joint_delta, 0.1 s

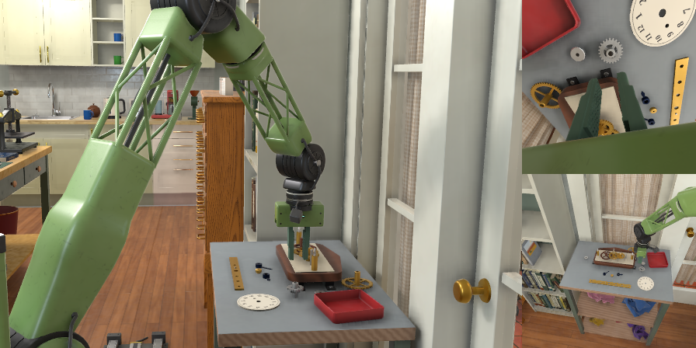R joints 0 25 117 0 38 -50, 715 -4 87, 0 0 -100, -76 65 0, 23. Torso joints 535. Base. Camera -353 -889 526, 72 68 -16, 69 -72 1

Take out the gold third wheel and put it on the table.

R483510436500554517500 B500500500
